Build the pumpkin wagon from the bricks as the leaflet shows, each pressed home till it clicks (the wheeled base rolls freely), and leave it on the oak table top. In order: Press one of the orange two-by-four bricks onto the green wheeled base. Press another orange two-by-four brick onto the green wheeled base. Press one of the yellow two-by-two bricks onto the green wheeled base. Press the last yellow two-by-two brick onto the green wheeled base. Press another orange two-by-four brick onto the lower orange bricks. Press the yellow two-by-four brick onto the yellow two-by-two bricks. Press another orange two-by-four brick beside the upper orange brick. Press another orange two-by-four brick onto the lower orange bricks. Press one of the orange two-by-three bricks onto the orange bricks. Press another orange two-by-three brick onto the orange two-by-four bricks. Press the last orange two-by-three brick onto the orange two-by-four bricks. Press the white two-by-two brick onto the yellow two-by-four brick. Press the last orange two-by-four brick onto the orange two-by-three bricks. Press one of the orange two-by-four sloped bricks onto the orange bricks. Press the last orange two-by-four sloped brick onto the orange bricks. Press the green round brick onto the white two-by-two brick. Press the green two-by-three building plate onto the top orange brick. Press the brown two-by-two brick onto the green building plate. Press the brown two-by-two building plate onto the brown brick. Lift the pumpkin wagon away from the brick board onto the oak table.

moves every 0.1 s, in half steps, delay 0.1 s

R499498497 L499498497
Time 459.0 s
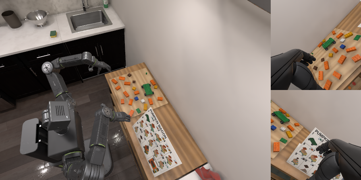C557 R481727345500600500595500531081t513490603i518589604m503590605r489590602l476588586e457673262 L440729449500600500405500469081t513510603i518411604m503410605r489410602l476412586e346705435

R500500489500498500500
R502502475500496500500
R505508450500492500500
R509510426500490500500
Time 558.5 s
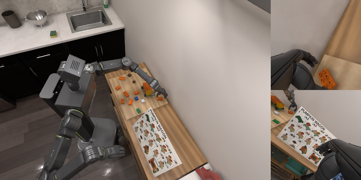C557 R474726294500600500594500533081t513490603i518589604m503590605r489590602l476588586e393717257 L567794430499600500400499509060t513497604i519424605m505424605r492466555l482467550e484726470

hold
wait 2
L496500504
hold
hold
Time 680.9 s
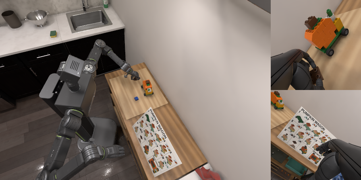C557 R474726294500600500594500533081t513490603i518589604m503590605r489590602l476588586e393717257 L509787476502600499400502498017t513482592i515443592m505462553r492466548l482465543e426717514

L583406450496476504500
Re500500498 L589420446494474504500e605482472
L593442442494472504500
L583466448496476504500
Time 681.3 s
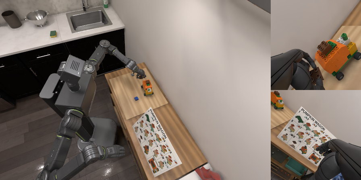C557 R474726294500600500594500533081t513490603i518589604m503590605r489590602l476588586e394717257 L523772468500600496401499484016t514482592i515443592m505462553r491465547l482465543e442715510

L563492461498482502500
L538506475498488500500
L518508490
hold
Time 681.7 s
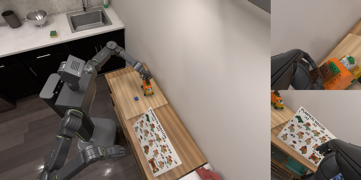C557 R474726294500600500594500533081t513490603i518589604m503590605r489590602l476588586e393717257 L534770461498600494404497474016t514482592i515443592m505462553r491465547l482465543e453714505

L500500500
hold
hold
L498498502492500494500
L498498506486498488500
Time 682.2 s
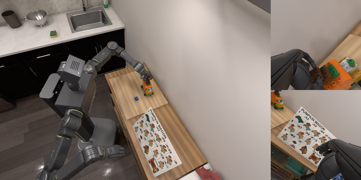C557 R474726294500600500594500533081t513490603i518589604m503590605r489590602l476588586e393717257 L535770461499600494404497473016t514482592i515443592m505462553r491465547l482465543e453714505

L498498508480498484500
L498498508480498482500
L498502506484498488500
L498506504
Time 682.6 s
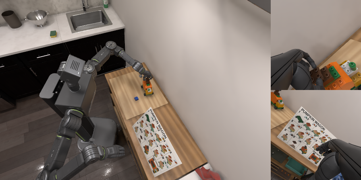C557 R474726294500600500594500533081t513490603i518589604m503590605r489590602l476588586e393717257 L535770461507598483404502472016t514482592i515443592m505462553r491465547l482465543e448715507

L498510502
L498510500
hold
L498506500
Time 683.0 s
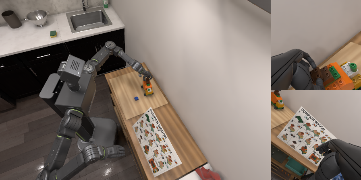C557 R474726294500600500594500533081t513490603i518589604m503590605r489590602l476588586e393717257 L535771462509598480404503472016t514481591i515443592m505462553r491465547l482465543e448716507

hold
hold
L498498500
L498494500
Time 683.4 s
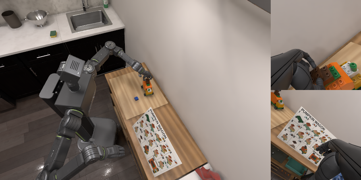C557 R474726294500600500594500533081t513490603i518589604m503590605r489590602l476588586e393717257 L535771462509598480404503471016t515481591i515442592m505462553r491465547l482465543e448716507

L498494498502500498500
L496496496
L496502496504500498500
L496506498502500500500
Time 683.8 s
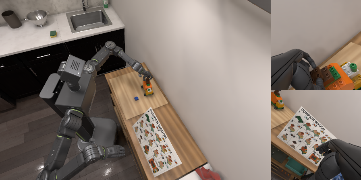C557 R474726294500600500594500533081t513490603i518589604m503590605r489590602l476588586e393717257 L535771461510598481404504471016t515481591i515443592m505462553r491465547l482465543e448716507

hold
L498504500
hold
hold
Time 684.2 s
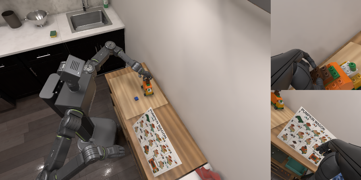C557 R474726294500600500594500533081t513490603i518589604m503590605r489590602l476588586e393717257 L535771461509598482404504472016t515481591i515442593m505462553r491465547l482465543e448716507

hold
L500504502t499488495i501514493r500499500
L500508502
L500510502
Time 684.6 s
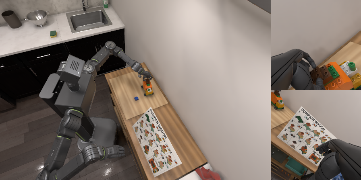C557 R474726294500600500594500533081t513490603i518589604m503590605r489590602l476588586e393717257 L535771461510598482404504472016t514481591i514442592m505462553r491465547l482465543e448716507

L500514502t500488495
L500514502
L498516502
hold
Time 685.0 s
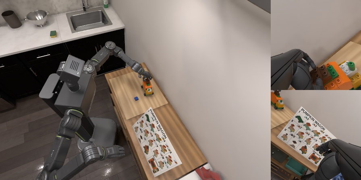C557 R474726294500600500594500533081t513490603i518589604m503590605r489590602l476588586e393717257 L535772461510598482404504472017t514481591i514442592m505462553r491464547l482465543e448716507

hold
hold
hold
L500506502t500489496i503513495
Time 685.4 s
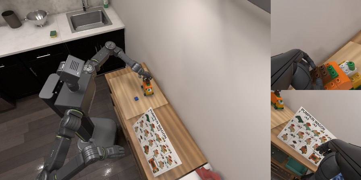C557 R474726294500600500594500533081t513490603i518589604m503590605r489590602l476588586e393717257 L534772461510598482404505472017t514481590i514442591m505462553r491464547l482465543e448716507

L498500502500500500500t500495498i501506498
L498498500t500501500i500501500
L498494500i499499500
L498482500t499502500i499498500
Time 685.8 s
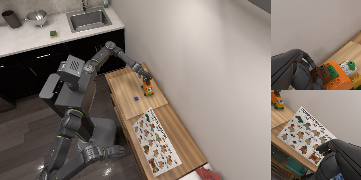C557 R474726294500600500594500533081t513490603i518589604m503590605r489590602l476588586e394717257 L535772461510598482404505472017t514482591i514442592m505462553r491464547l482465543e448716507

L498468502t499503500i499497500
L494450510506500502500t499505500i499494500m500501503r500500501l500500501
L490444518510500506500t500503500m500500505r500503503l501502503
L485458526514500508500m500500505r500502505l500502504
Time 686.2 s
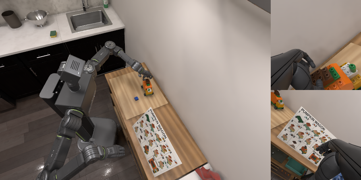C557 R474726294500600500594500533081t513490603i518589604m503590605r489590602l476588586e393717257 L534767462510598484404505472023t513486591i514438592m505463554r491464548l482465544e447715508

L485480526514500508500m500500505r500501503l500501502
L488494520510500506500m500500504r500500502l500500501
Lm500501504r500500502l500500501
hold
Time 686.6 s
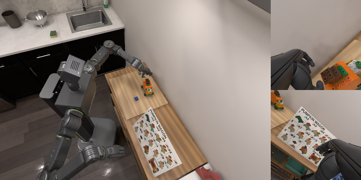C557 R474726294500600500594500533081t513490603i518589604m503590605r489590602l476588586e393717257 L532763466506599491404503472025t514486591i513435592m505463560r491466552l482467546e446714508

hold
Lr500500502l501500501
Ll501500501
Lt500500501i500499501m500500501
Lt500504507i500494508m500499510r500500503l500500502
Lt501512512i502485512m499490527r499499523l501504510
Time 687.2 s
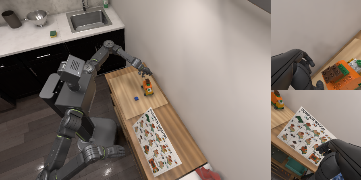C557 R474726294500600500594500533081t513490603i518589604m503590605r489590602l476588586e393717257 L532763466505599491404502472025t514486591i513435592m505464563r492466555l482467548e446714508

Lt501520512i503481511m498467540r498477544l499493532
Lt500520507i504485506m498450533r496455545l496466541
Lm499462518r499445526l493447529
Lt498506499i502496499m500477502l494450507
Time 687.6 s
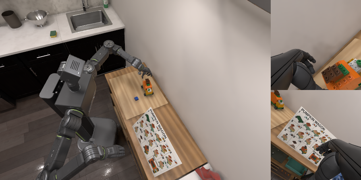C557 R474726294500600500594500533081t513490603i518589604m503590605r489590602l476588586e393717257 L532763466505599491404502472074t514507604i516414605m503427605r489439602l480453588e446714508

Lm500489499r501483498l498472494
Lr500494498l500489495
Li500499500r500497499 B501499500
B504491499
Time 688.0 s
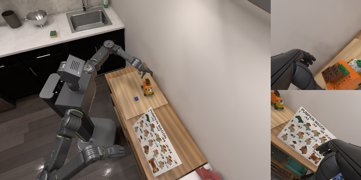C557 R474726294500600500594500533081t513490603i518589604m503590605r489590602l476588586e393717257 L532763466505599491404502472081t512510603i518411604m503411605r489411602l477414587e446714508

B510479499
B516469498
B517468498
B512476498
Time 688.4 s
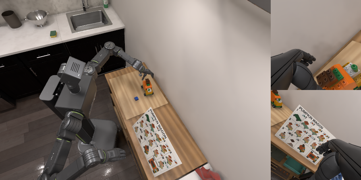C557 R477725284500600500594500533081t513490603i518589604m503590605r489590602l476588586e397718245 L536763456505599491404502472081t512510603i517411604m503410605r490410602l476412586e451714496

hold
hold
hold
hold
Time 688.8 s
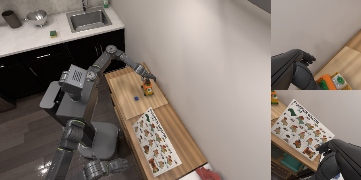C557 R478725280500600500595500533081t513490603i518589604m503590605r489590602l476588586e398717243 L538763451505599491404502473081t512510603i517411604m503410605r490410602l476412586e451714494

hold
hold
hold
hold
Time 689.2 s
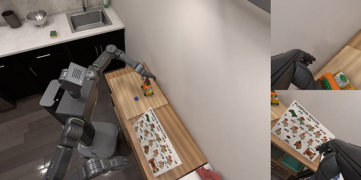C557 R479726279500600500595500533081t513490603i518589604m503590605r489590602l476588586e398717243 L538763451505599491404502473081t512510603i517411604m503410605r490410602l476412586e452714494

hold
hold
hold
hold
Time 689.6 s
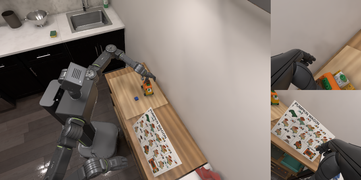C557 R479726280500600500595500533081t513490603i518589604m503590605r489590602l476588586e398717243 L538763451505599491404502473081t512510603i517411604m503410605r490410602l476412586e452714494

L496506504502500502500t500499500i500501500m500502500r500502500l500501501
L492514510506500502500t500496501i500502500m500501500
L488524518510500504500t500489503i500506502m500505501
L489532520512500506500t500499500i500500501m500501500
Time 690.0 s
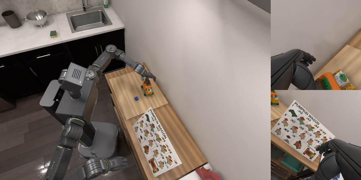C557 R479726279500600500595500533081t513490603i518589604m503590605r489590602l476588586e398717243 L538764452504600493404502473081t512508604i517413605m503411605r490412602l476413586e452714494

L489532520512500508500t500502500
L490528516510500506500
L492516510
hold
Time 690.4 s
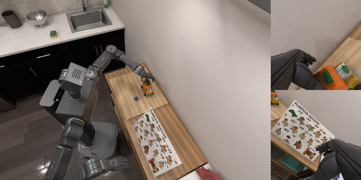C557 R479726279500600500595500533081t513490603i518589604m503590605r489590602l476588586e398717243 L536770455501600499404500473081t512508604i517414605m503413605r490412602l476413586e452715494

hold
hold
L498512502
L498526502500500502500t500498501i501500500m500502500r500502500l500501501
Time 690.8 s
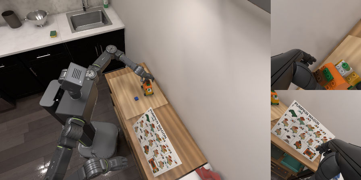C557 R479726279500600500595500533081t513490603i518589604m503590605r489590602l476588586e398717243 L536771456500600500404500473081t512509604i517414605m503412605r490412602l476413586e452715494

L498540502t500495501i500501500l500502501
L498546502t500499500m500502500r500502500l500501500
L498544502t500495500i500502499m500505500r500505500l500504502
L498536500t500496500i500500499m500505500r500505500l500505502
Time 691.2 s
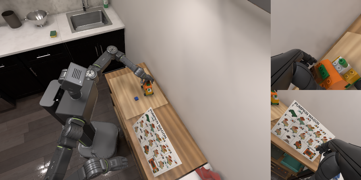C557 R479726279500600500595500533081t513490603i518589604m503590605r489590602l476588586e398717243 L536778456499600500404499473075t513505604i517419607m503415605r490415602l477417588e453717493

L496524500t500495500i500498499m500505500r500505500l500505502
L498514500t500496500i500495498m500505500r500505500l500505502
Lt500496500i500493498m500505500r500505500l500505501
Lt500495500m500505500r500505500l499504500
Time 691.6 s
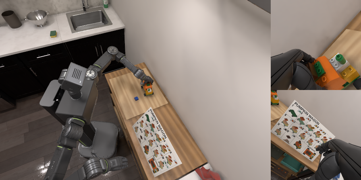C557 R479726279500600500595500533081t513490603i518589604m503590605r489590602l476588586e398717243 L536781456500600500404500473067t513499605i517418606m503422605r490422602l477425592e453718493

L496502500m500505500r500505500l499500500
Lt500501500m500505500r500505500
Lm500505500r500505500
Lt500486500i500505501m500503500r500499500l500498499
